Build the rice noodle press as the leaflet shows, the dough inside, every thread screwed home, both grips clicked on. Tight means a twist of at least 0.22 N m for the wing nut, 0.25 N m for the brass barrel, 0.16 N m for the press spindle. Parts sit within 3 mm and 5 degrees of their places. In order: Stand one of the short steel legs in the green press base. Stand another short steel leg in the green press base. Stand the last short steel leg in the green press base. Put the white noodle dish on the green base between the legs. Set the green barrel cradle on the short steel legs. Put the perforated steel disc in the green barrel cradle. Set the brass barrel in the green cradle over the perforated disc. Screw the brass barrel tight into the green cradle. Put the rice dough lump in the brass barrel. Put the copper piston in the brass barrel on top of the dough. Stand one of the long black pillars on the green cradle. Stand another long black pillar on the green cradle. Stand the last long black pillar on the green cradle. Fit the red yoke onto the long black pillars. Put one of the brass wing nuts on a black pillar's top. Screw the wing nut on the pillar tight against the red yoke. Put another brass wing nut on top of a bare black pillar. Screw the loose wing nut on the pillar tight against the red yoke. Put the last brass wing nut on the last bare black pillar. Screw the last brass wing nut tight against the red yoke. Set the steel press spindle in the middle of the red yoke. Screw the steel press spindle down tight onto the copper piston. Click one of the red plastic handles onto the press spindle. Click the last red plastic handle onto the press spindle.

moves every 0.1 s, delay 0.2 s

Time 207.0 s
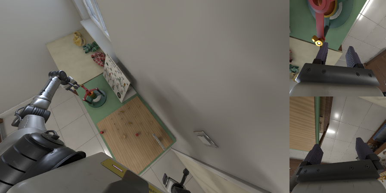C568 R547692184500600500589500455094e531621108 L351689348500600499437500423052e368618272 E527568

L529500497e499509486
L532500484e493510473
L525502472
L512502470
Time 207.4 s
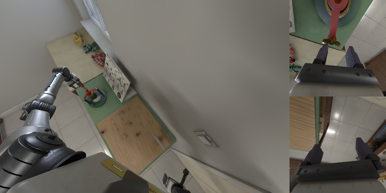C568 R547692184500600500589500455094e531621107 L357689353500600500437500423052e372620276 E527568

L493500479
L480500490
L470501504
L468500518
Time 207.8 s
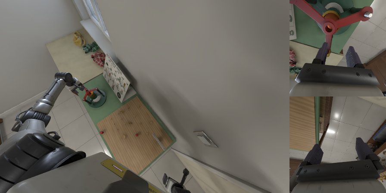C568 R547692184500600500589500455094e531621107 L362689343500600500436500423053e367621264 E527568

L477499528
L491499529
L509500520
L522500510
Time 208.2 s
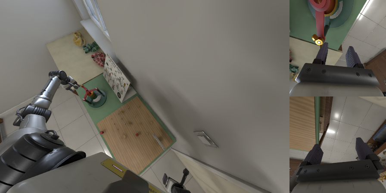C568 R547693184500600500589500455094e531621108 L351689348500600499437500423052e369619273 E527568

L530500495
L533500482
L524502471
L510502470
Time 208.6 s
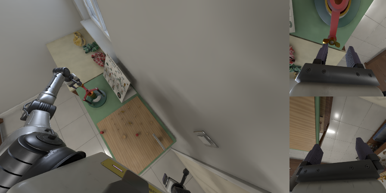C568 R547693184500600500589500455094e531621107 L357689353500600500437500423052e372620275 E527568

L491500480
L478500492
L469501506
L469500520
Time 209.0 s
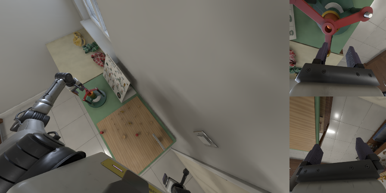C568 R547692184500600500589500455094e531621107 L362689343500600500437500423053e366620264 E527568

L479499528
L493498529
L506500521
L513500512
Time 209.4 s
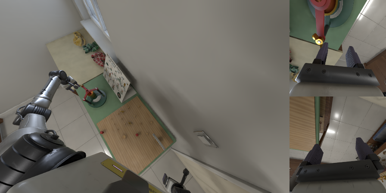C568 R547693184500600500589500455094e531621108 L351690349500600499437500423052e369618273 E527568

L513500505
L511500502
L511500505
L511501509
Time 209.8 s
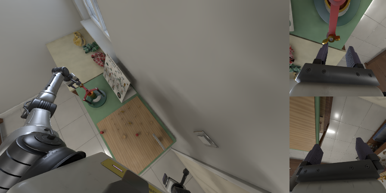C568 R547692184500600500589500455094e531621107 L354690354500600499437499423051e373619279 E527568

L511502505
L509503497
L509503491
L509503491500497500500
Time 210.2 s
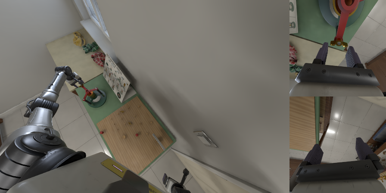C568 R547693184500600500589500455094e531621107 L358690357500600500437500423052e374620280 E527568

L506502495500482500500
L502501499500466500500e507510496
L500500500500458500500
L501500500500456500500
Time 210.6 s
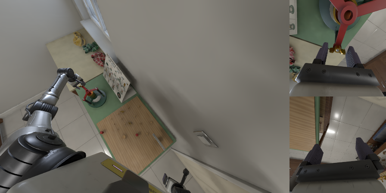C568 R547692184500600500589500455094e531621107 L362691354500600500445500416052e373622276 E527568

L500500500500456501500
L500500501500460501500
L500500500500475500500
L500500500500491500500
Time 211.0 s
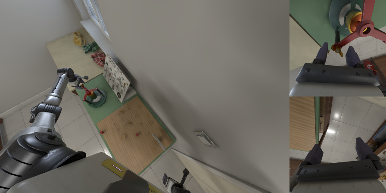C568 R547692184500600500589500455094e531621107 L362691354500600500506500400052e377626276 E527568

hold
L500500500500500500474
L500500500
hold
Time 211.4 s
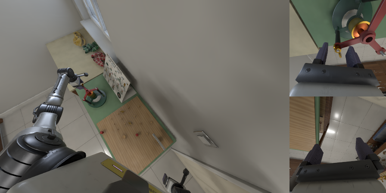C568 R547692184500600500589500455094e531621107 L362691354500600500529500404052e378627276 E527568

hold
hold
hold
hold
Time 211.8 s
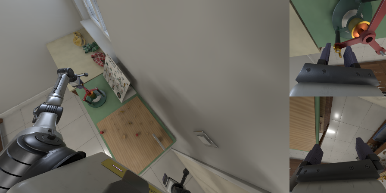C568 R547692184500600500589500455094e531621107 L362691354500600500529500404034e378627276 E527568

hold
L500500500500503500500
L500500500500518500500
L500500500500535500500
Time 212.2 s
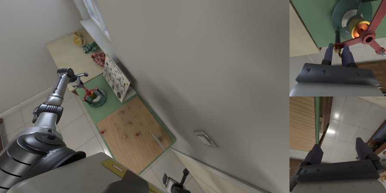C568 R547692184500600500589500455094e531621108 L362691354500600500528500404027e378627276 E527568

L500500500500543500500
L500500500500544500500
L500500500500544499500
L500500500500544499500
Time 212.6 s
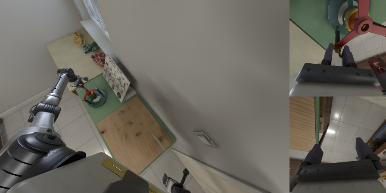C568 R547692184500600500589500455094e531621107 L362691354500600500479500402027e375624276 E527568

L500500500500544500500
L500499500500541500500
L500499500500527500500
L500499500500511500500
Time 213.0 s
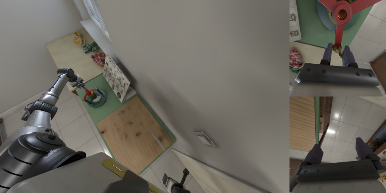C568 R547692184500600500589500455094e531621107 L362691354500600500425500434031e373621276 E527568

hold
hold
hold
L500499500500494500510
L500497499500486500504
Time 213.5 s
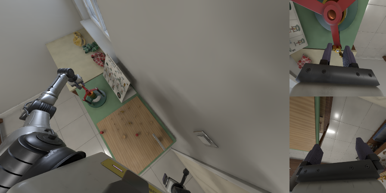C568 R547692184500600500589500455094e531621107 L362691354500600500415500447032e372620277 E527568

L503485498500481500500e496500492
L508473494500479500527
L522480484500479500500
L537493473500479500500
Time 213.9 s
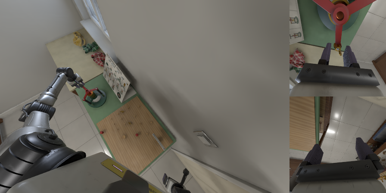C568 R547692184500600500589500455094e531621107 L363687353500600500429500429036e371620275 E527568

L546501467499479500500
L546502467499480500500e504520470
L545503469500480499500e509523471
L545506468500480499500e513523473
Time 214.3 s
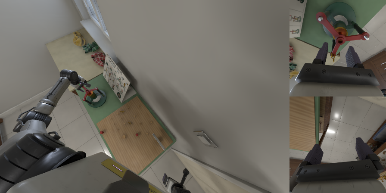C568 R547693183500600500589500455094e531621108 L378683342499600500454500411057e368622264 E527568

L545511468500479500500e516524475
L545514469500479500500e520526476
L543518470499480499500e524526476
L542521470500480499500e527525476
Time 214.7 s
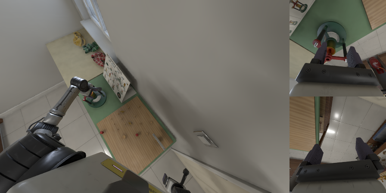C568 R547693184500600500589500455094e531621108 L398686329499600501483501401058e373632252 E527568

L542523471500480500500e530525476
L541524471500480500500e532524475
L541524472500480500500e535522475
L541524471500480500500e536520474
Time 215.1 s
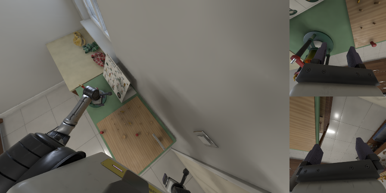C568 R547692184500600500589500455094e531621108 L416695316500600500513500401058e384643241 E527568

L541523472500480500500e538518474
L541523472500480500500e539515473
L541523472500480500500e540512473
L541523471500480500500e541510473
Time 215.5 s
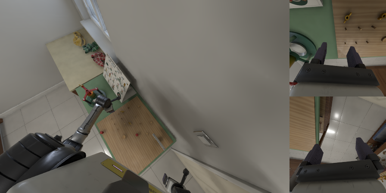C568 R547692184500600500589500455094e531621108 L433705304500600500542500409058e400652230 E527568

L540523471500481500500e542507473
L540523471500481500500
L539522472500481500500
L537521474500482500500
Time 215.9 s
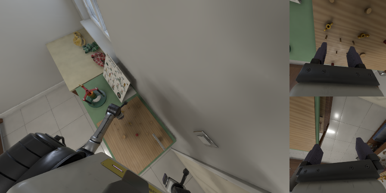C568 R547692184500600500589500455094e531621108 L451716292500600500567500426058e417656219 E527568

L530517479500485500500
L524513483500488500500
L516509488500492500500
L510506493500495500500
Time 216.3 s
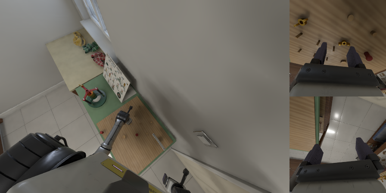C568 R547693184500600500589500455094e531621108 L465724282500600500583500445058e433656210 E527568

L504503497
hold
L500500500
hold
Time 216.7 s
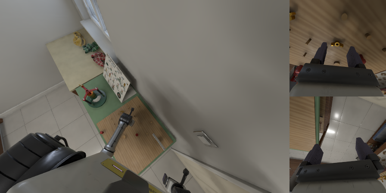C568 R547693184500600500589500455094e531621108 L469726279500600500587500451058e438656207 E527568

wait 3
L500508500
L500516500
L499520500
L499519500
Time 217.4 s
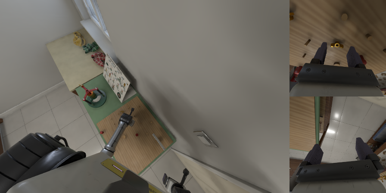C568 R547693184500600500589500455094e531621107 L469729279500600500587500450058e439656208 E527568

L500514500
L500509500
L500505500
hold
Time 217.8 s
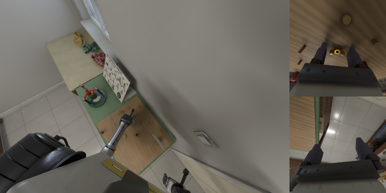C568 R547693184500600500589500455094e531621107 L469736279500600500587500450058e439657210 E527568

hold
L500499500500500499473
hold
hold
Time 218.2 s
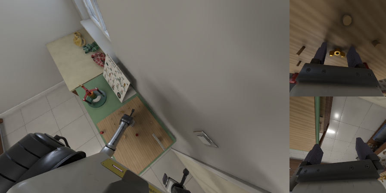C568 R547693184500600500589500455094e531621107 L469736279500600500587500450058e439657211 E527568

hold
hold
hold
hold
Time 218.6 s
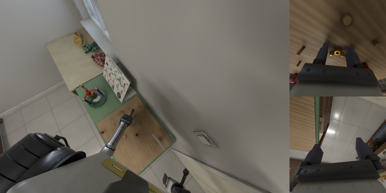C568 R547693184500600500589500455094e531621107 L469736279501600500587499450047e439657211 E527568

hold
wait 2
L500489500
L499476501500498500500
L492467508500493501500
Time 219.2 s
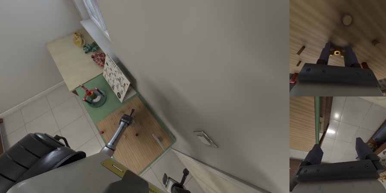C568 R547693184500600500589500455094e531621107 L469736279501600500587499450041e439657211 E527568

L482463516500486501500
L473465526500478500500
L466472531500473500500
L464476534500470500500
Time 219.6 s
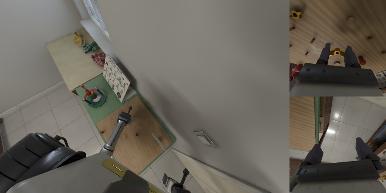C568 R547692184500600500589500455094e531621108 L465723282500600500592500460041e438656208 E527568

L463476535499470501500
L463476535499470501500
L462476535500470501500
L462477534500470500500
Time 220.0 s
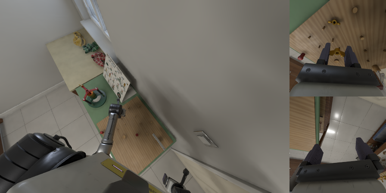C568 R547693183500600500589500455094e531621107 L450712296500600500600500501041e442658215 E527568

L463477534500470500500
L463477535500470501500
L463477535500471501500
L463476534500471501500
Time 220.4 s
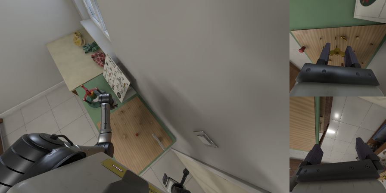C568 R547693184500600500589500455094e531621108 L434702311501600500589499545041e444660230 E527568

L463476534500470501500
L463476535500470501500
L463478535500470501500
L463482534500471500500
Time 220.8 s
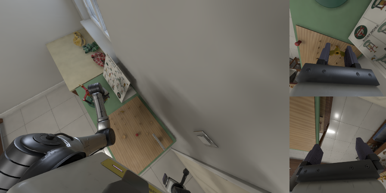C568 R547693184500600500589500455094e531621107 L418692325500600500561500579041e443659249 E527568

L465486532500474500500
L469491528500478501500
L476494523500482501500
L484497515500487501500
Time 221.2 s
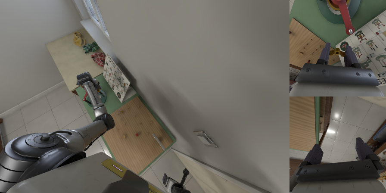C568 R547693184500600500589500455094e531621107 L402684340501600499522501597041e440654270 E527568

L490498509501493501500
L495500504501497500500
hold
hold
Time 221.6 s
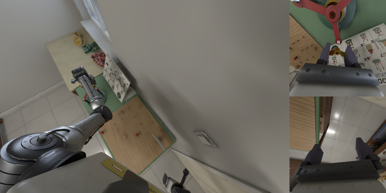C568 R547693184500600500589500455094e531621107 L394682347500600499502501600041e436650279 E527568

hold
hold
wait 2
L499506500
L498512500
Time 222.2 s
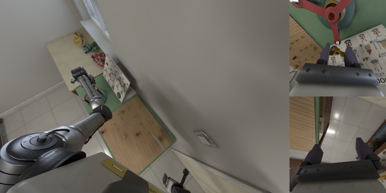C568 R547693184500600500589500455094e531621107 L394682348500600500502500600041e436650279 E527568

L499513500
L500511500500500501500
L500509500
L500508500
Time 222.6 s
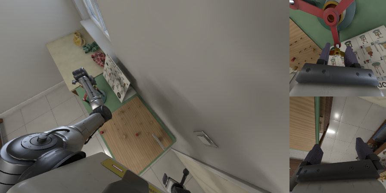C568 R547693184500600500589500455094e531621108 L393687348500600500501500600041e436650279 E527568

L500507500
L500506500
hold
hold
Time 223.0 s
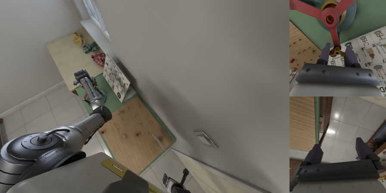C568 R547693184500600500589500455094e531621108 L393690347500600500501500600041e436651278 E527568

L500501502500523500500
L501501503500545499500
L501501503500554499500
L502501503500556499500
